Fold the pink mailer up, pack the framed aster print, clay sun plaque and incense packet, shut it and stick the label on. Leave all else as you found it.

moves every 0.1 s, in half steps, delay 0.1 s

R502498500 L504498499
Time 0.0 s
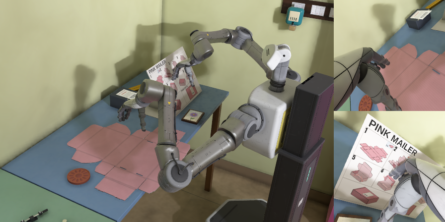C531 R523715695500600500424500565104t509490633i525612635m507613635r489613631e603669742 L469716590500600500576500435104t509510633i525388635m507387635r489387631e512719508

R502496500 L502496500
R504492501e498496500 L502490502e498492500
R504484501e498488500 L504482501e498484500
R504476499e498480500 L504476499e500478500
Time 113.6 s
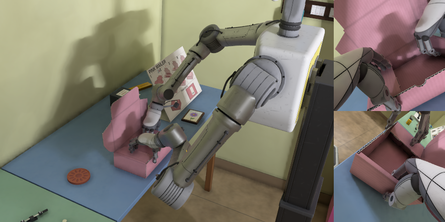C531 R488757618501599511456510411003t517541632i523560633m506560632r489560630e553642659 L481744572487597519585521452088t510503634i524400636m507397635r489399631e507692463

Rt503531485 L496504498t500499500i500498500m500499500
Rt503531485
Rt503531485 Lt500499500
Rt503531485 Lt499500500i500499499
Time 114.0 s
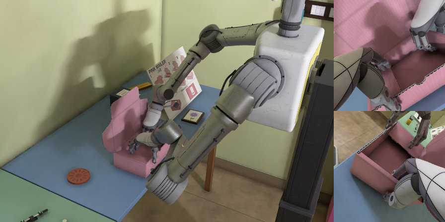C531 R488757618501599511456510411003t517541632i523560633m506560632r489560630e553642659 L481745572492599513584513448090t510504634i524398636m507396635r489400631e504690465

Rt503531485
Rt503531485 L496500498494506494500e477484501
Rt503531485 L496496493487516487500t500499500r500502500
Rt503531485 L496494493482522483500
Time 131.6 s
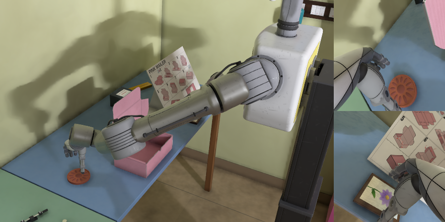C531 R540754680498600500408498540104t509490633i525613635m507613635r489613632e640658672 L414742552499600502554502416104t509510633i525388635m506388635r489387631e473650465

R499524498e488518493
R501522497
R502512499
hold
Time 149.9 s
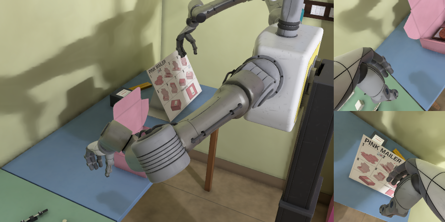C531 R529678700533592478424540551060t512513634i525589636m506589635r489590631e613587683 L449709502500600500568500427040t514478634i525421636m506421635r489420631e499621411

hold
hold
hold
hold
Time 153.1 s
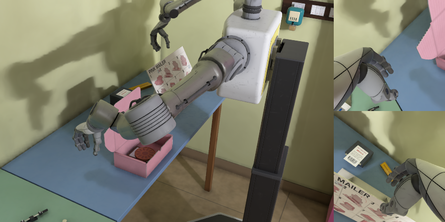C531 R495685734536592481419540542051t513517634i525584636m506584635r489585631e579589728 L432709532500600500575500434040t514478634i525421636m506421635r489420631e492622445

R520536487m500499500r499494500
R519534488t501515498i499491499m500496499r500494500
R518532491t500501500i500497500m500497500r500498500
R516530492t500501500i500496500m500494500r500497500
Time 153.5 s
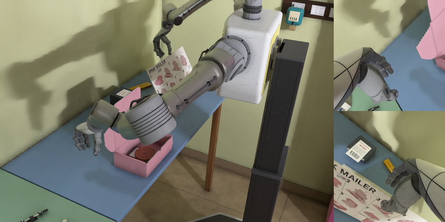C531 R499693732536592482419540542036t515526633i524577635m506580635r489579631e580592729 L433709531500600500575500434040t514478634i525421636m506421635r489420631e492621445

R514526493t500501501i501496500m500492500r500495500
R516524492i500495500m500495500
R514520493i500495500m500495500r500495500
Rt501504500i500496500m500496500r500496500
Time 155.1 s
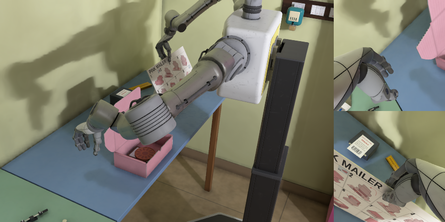C531 R502700730536592482419540542002t517540634i525559636m506558636r489559632e581595730 L432709532500600500575500434040t514478634i525421636m506421635r489420631e492622445

Rt500503499i499497499m500498499r500499499
Rt502516494i498491496m500494497r500497499
R512496496502500504500t503528487i496484492m499490495r500496498
R526488489505500509500t504533483i496481491m499489494r500496498e531488499
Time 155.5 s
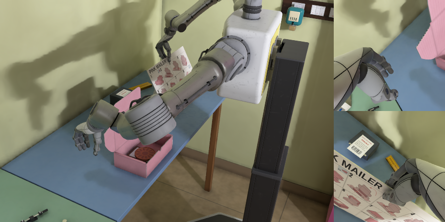C531 R502700730536592482418540542000t517542634i525556635m507557636r489558631e581595730 L433709532500600500575500434040t514478634i525421636m506421635r489420631e492622445

R535482484507500512500t504532484r500496498
R535480481507500514500t504532484i497480491m500488494
R535480481507500514500t503531484i499480490
R535480481505500513500t503531484
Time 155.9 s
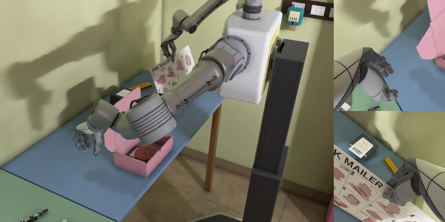C531 R509697727527595487415530544000t517544634i523557636m507556636r488557630e591593730 L433709532500600500575500434040t514478634i525421636m506421635r489420631e492621445

R534480482505500513500t503532484
R531480481507500512500t503532484i496481491r500498499
R524474485505500509500t503532484
R514466493t503532484
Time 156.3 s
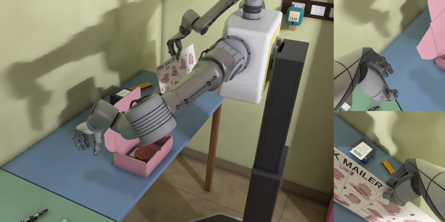C531 R515693723517598492413519545000t517543634i523557635m507556636r488557630e603592728 L433709532500600500575500434040t514478634i525421636m506421635r489420631e492622445

R504470498t503532484i498480490
R502484499t503531484i498479490
Rt502531484
Rt502532484i496481490
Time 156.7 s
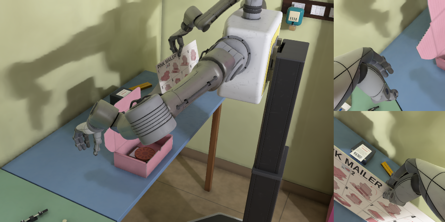C531 R516688723517598492413519545000t517543634i525556635m507556636r488556630e607590727 L433709532500600500575500434040t514478634i525421636m506421635r489420631e492622445

Rt502532484i495482491r500497499
Rt503532484i495483492
Rt503532484i494485493
R502496499t503533484r501495498
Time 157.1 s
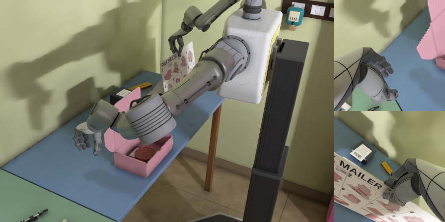C531 R516688723517598492413519545000t517543634i526556635m507556636r488557631e607590727 L433709532500600500575500434040t514478634i525421636m506421635r489420631e492622445

Rt503532484i495482491
Rt503532484i493483492
R502496499t503532484
Rt503532484i495482491
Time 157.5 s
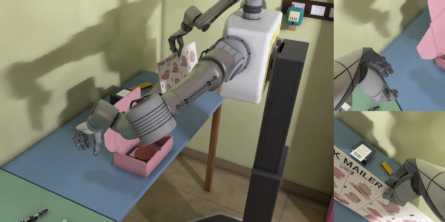C531 R516688723517598492413519545000t517543634i525556635m507556636r489556630e607590727 L433709532500600500575500434040t514478634i525421636m506421635r489420631e492622445

R505496502500502500500t503532484i496481491
R529494512500508500500t503532484
R553492524500514500500t503532484i493483491
R564492532500518500500t503533484i493485493
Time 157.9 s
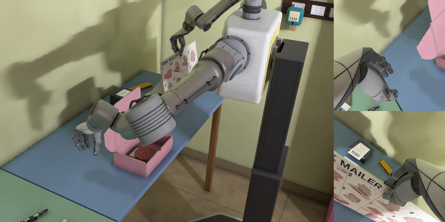C531 R520688725517598491414519548000t517542634i528554635m507556636r489557631e610589726 L432709532500600500575500434040t514478634i525421636m506421635r489420631e492622445

R566492535500520500500t503533484i492487494r500494497
R559494539500524500500t504534484m498489494
R552494543500528500500t503532484i496482491
R544496545500530500500t503531484i498478489r500499500
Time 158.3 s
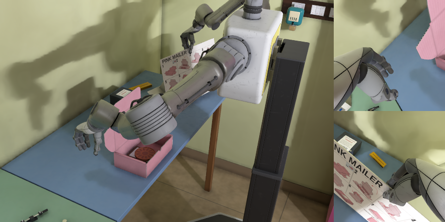C531 R533687734514598488424518562000t517544634i522558636m506555635r489553629e621586722 L433709532500600500575500434040t514478634i525421636m506421635r489420631e492622445

R539496543500530500500t503530485m500491495r500501501
R536496542500530500500t502530485
R536496542502530499500t502530485r500499500
R532498540501530497500t502530485i497480490r500497499
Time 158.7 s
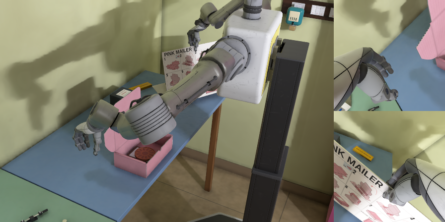C531 R541687743511598485440519578000t517544634i524557636m506556636r489555630e626585719 L433709532500600500575500434040t514478634i525421636m506421635r489420631e492622445

R530498539500530500500t502530485r500496498
R527498533500530500500t502531485
R524498533502530499500t502531485i496481491
R520500530502530499500t502531485
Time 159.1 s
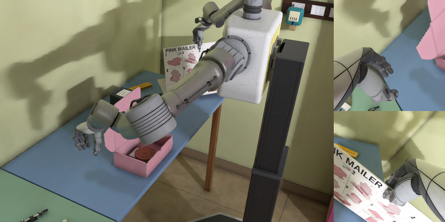C531 R546687752507598483459519589000t517543634i525557635m506556635r489555630e627584718 L433709532500600500575500434040t514478634i525421636m506421635r489420631e492622445

R519500528500532500500t502531485
R518500525500532500500t502531485i498480491
R517500523502530499500t501530485i498479490m500491495
R516502521502530499500t501530485
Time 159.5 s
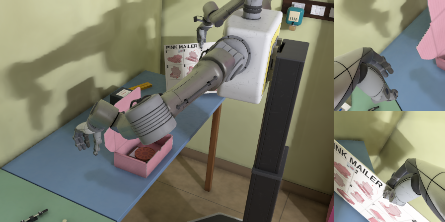C531 R550688758503598481482519596000t517544634i522558636m506555635r489553629e626585719 L433709532500600500575500434040t514478634i525421636m506421635r489420631e492622445

R513502520500530500500t501530485
R514500522500530500500t501530485i497480490
R513502520502528499500t501530485
R510510511502516499500t501530485i496481491
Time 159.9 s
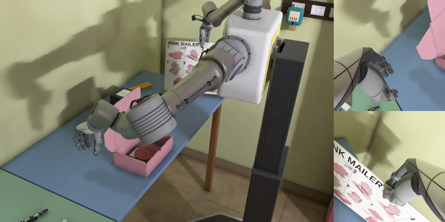C531 R553689763499598481504519598000t517543634i525557636m506555635r489554630e624586720 L433709532500600500575500434040t514478634i525421636m506421635r489420631e492622445

R506516503499506498500t501531485
R502518504497500499500t501531485i495483492r500496498
R503516510496500500500t501532484i493488494
R503514519494500501500t501533484i492489495
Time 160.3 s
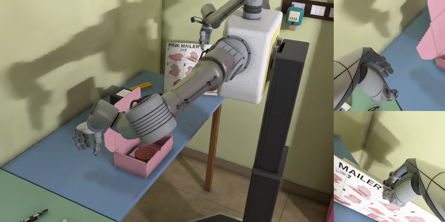C531 R553693765499598480509520598000t517542634i530554635m506555635r489556630e621587722 L433709532500600500575500434040t514478634i525421636m506421635r489420631e492622445

R504512525489500501500t501533485m500492496
R505514527488500502500t501532484i495486493
R506516528488500502500t501531485i496484492m499491495r500493497
R506518524489500501500t501531485i496484493
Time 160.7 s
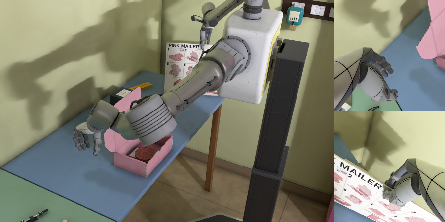C531 R554695771497596472508528596000t517542634i526555635m507556636r489557630e618588723 L433709531500600500575500434040t514478634i525421636m506421635r489420631e492622445

R506516520491502500500t501531485i495485493
R505516518491502500500t501532485i494486494r500493497e472506510
R505518518491500500500t501532485i492487494m500492496
R504516520491500500500t501532485
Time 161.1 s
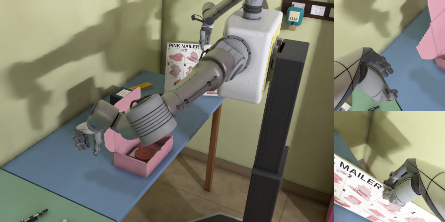C531 R554698776497594465508535593000t517542634i528555635m506556635r489556630e614589725 L433709532500600500575500434040t514478634i525421636m506421635r489420631e492622445

R504510520491500500500t501531485i494484492m500491496r500493496
R504500512t501531486i495483492
Rt501530485i498482491
Rt501531485i502481491
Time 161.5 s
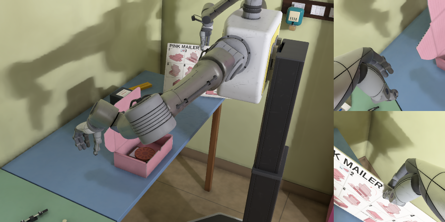C531 R555700780497591460508540591000t517543634i519556635m507556636r489556630e610591727 L433709532500600500575500434040t514478634i525421636m506421635r489420631e492622445

Rt501531485
Rt500530485i500482491
Rt500530485i498483492
R499498498t500530485i496484492
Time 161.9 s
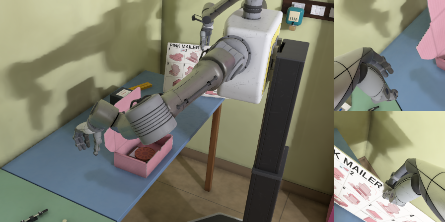C531 R555700779497592460508540591000t517543634i526556635m507556636r489556629e610591727 L433709532500600500575500434040t514478634i525421636m506421635r489420631e492622445

R499498498t500531485i494486493
Rt500531486i496484493
Rt500530486i500482492
R501496497500502500500t500530486
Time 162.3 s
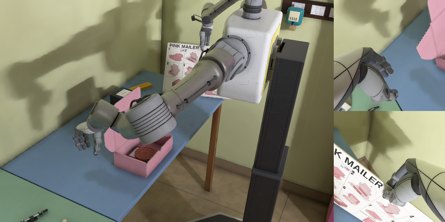C531 R554700779497592460508540591000t517543634i522556635m507556636r489556629e609591727 L433709532500600500575500434040t514478634i525421636m506421635r489420631e492622445

Rt500530486i498483492
R501498497500500500500t499516494i496491496m499495498r500497498
Rt500501500i496500500m500501500r500501500
Rt500500499i497501500
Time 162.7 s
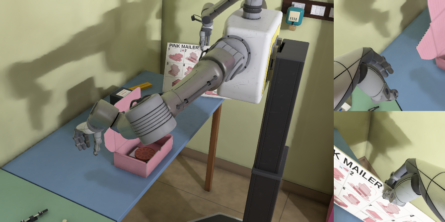C531 R554700779496592460509540591000t517542634i527556635m507556636r490556629e609591727 L433709532500600500575500434040t514478634i525421636m506421635r489420631e492622445

Rt500500499i499501500m500501500
Rt500500499r500501500
Rt500499500i499501500m500501500
Rt499496500i499505499m500505499r500505500
Rt499492500i500510499m500512498r500510501
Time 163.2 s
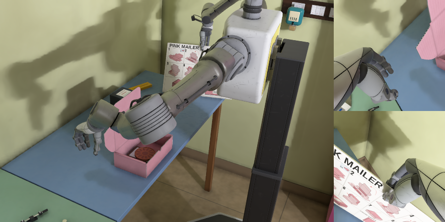C531 R554700779496592460508540591003t517540634i523559636m507559636r490558630e609591727 L433709532500600500575500434040t514478634i525421636m506421635r489420631e492622445

Rt498490500i501513499m500512499r500512501
Rt498491500i502510500m500510500r499511501
Rt499495501i501505501
Rm499501500r499502501
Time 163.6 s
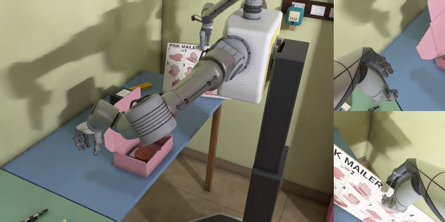C531 R554700779496592460508540591027t515529634i524572635m507572635r489572631e609591727 L433709532500600500575500434040t514478634i525421636m506421635r489420631e492622445

R502478508t500497500i500502500m499503500r500503500
R505444527t499495500i500506500m500506500r500506500
R504418538t500498500i500502500m500502500r500502500
R501410540t499497500i500503500m500503500r500503500
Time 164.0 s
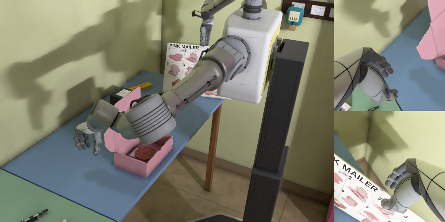C531 R555692783496592460509540591036t514525634i524577636m506577635r489577631e611590726 L433709532500600500575500434040t514478634i525421636m506421635r489420631e492622445

R482424521503494501500t499494500i500505500m500505500r500505500
R450448486505488502500t499491500i500509500m500509500r500509500
R426470458508486502500t498490500i500510500m500511500r500511500
R421484445508486502500t499491500i500509500m500510500r500510500
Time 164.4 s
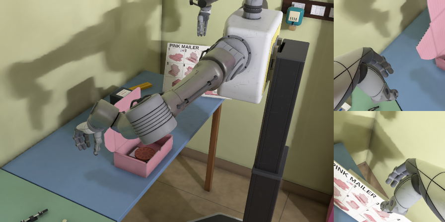C531 R548678785497593462503538593049t513518634i524584636m506584635r488584631e612587725 L433709532500600500575500434040t514478634i525421636m506421635r489420631e492622445

R418490439508484502500m500506500
R420492438508484502500
R421492440506484503500e467496506
R422492442506484503500
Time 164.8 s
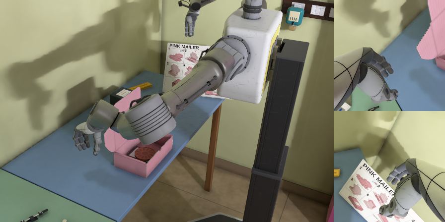C531 R530677773500595469492531595064t512511634i524591636m506591635r488592631e609587726 L433709532500600500575500434040t514478634i525421636m506421635r489420631e492622445

R422490442506484503500
R423492439506486503500
R420494443509484504500
R419498446509482504500
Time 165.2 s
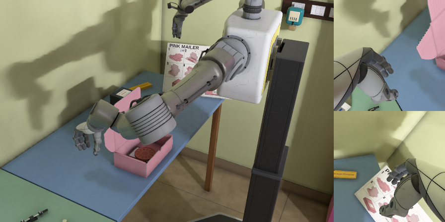C531 R512675761502597474480526595064t512511634i524591636m506591635r488592631e600587727 L433709532500600500575500434040t514478634i525421636m506421635r489420631e492622445

R417510458509482504500e433506506
R416526479511480503500
R417538497512476505500
R420548506513476507500
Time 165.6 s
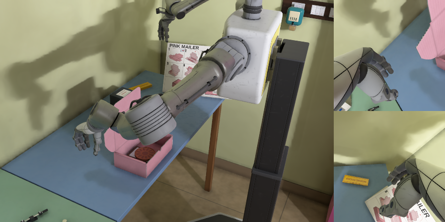C531 R496678754503598481468519593064t512511634i524591636m506591635r488592631e587589729 L433709531500600500575500434040t514478634i525421636m506421635r489420631e492622445

R423552509513476507500
R424552511513476507500
R427554512514476506500
R430560512514478506500e429550490
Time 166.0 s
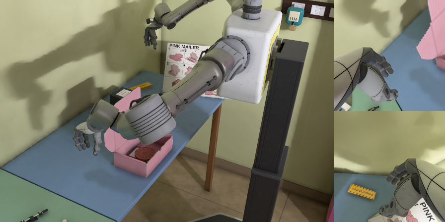C531 R476691756502600491448508585064t512511634i524591636m506592635r488592631e571598729 L433709532500600500575500434040t514478634i525421636m506421635r489420631e492621445

R445572511512482505500
R465584512507486505500
R484592513506490503500
R491596514506494503500
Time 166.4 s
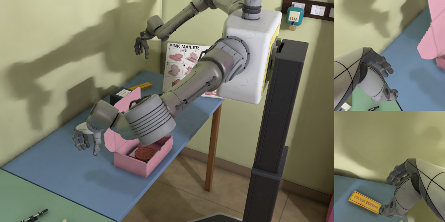C531 R464707759501600498437502578064t512511634i524591636m506592635r488592631e559610727 L432709531500600500575500434040t514478634i525421636m506421635r489420631e492621445

R495598512505494504500e471582484
R497598511505494504500e471582479
R498596508
R501596506
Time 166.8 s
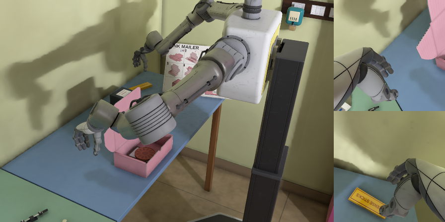C531 R462729761499600501434499575064t512511634i524591636m506592635r488592631e552626724 L433709532500600500575500434040t514478634i525421636m506421635r489420631e492621445

R505576504501500502500
R505536502
R505506502
hold
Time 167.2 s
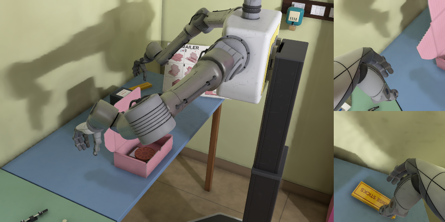C531 R462741761499600501433499575064t512511634i524591636m506592635r488592631e549639719 L432709532500600500575500434040t514478634i525421636m506421635r489420631e492621445

hold
hold
hold
R505500502
hold
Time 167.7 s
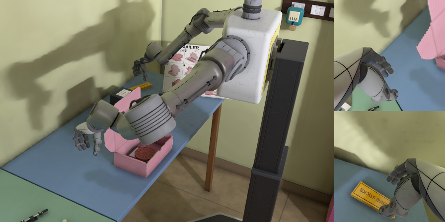C531 R462741762499600501434498575064t512511634i524591636m506592635r488592631e549640719 L432709531500600500575500434040t514478634i525421636m506421635r489420631e492621445

hold
hold
R504524500
R505550502
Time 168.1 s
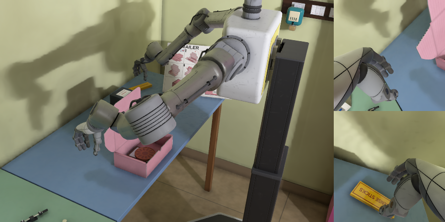C531 R462741762499600501434498575064t512511634i524591636m506592635r488592631e550640719 L433709531500600500575500434040t514478634i525421636m506421635r489420631e492621445

R503556501
R502544499
R504534498
R504530498
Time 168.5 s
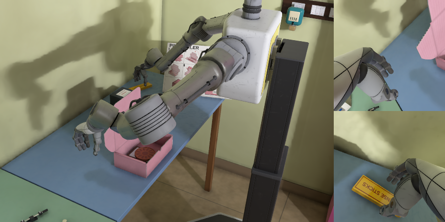C531 R462752762499600501434499575064t512511634i524591636m506592635r488592631e547650714 L432709532500600500575500434040t514478634i525421636m506421635r489420631e492621445

R502524499
R504520498
R504512498
hold
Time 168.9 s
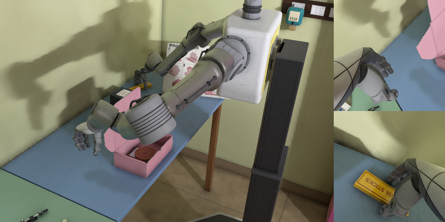C531 R463758762499600501434498575064t512511634i524591636m506592635r488592631e544656709 L433709531500600500575500434040t514478634i525421636m506421635r489420631e492621445

Rt501503500i500499500m500498500r500498500
Rt501507500i500495500m500495500r500495500
Rt502510500i500492500m500492500r500491500
Rt502512500i500490500m500490500r500490500
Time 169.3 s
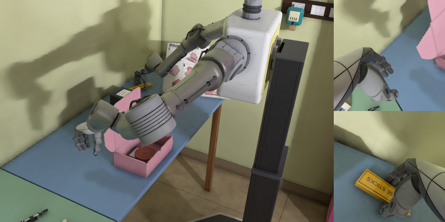C531 R463759762499600501434498575061t512512634i524589636m506589635r488590631e544657709 L433709531500600500575500434040t514478634i525421636m506421635r489420631e492621445

Rt502510500m500490500r500490500
Rt501510498i500494499m500497499r500494500
Rt502526493i499486497m500494498r500496500
Rt504541485i498477493m500489496r500494499
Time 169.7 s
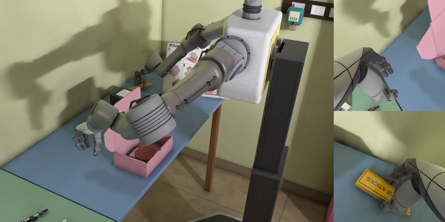C531 R463759762499600501434498575043t514521634i524580636m506579635r489579631e544657709 L433709531500600500575500434040t514478634i525421636m506421635r489420631e492621445

Rt504541485i498476493m500488497r500493498
Rt504540485i498474492m500486496
R504494498t503537487i499476494m500487497
R504474498t503533489i499480495m499489497r500495499e502474517
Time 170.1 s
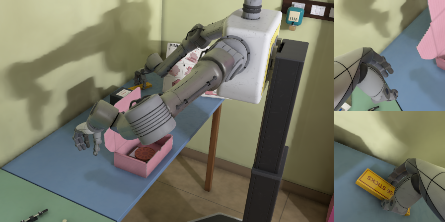C531 R462759762499600501434498575038t514524634i524579635m507579635r488578631e544657709 L432709531500600500575500434040t514478634i525421636m506421635r489420631e492621445

R504450498t502528492i499484496m499492498r500496499e511450533
R504440500t501522494i499487497m500494498r500497500e513444534
R504438498t500517496i500490498m500496499r500498500e510446528
R504440498t500514497i500492498e509448525
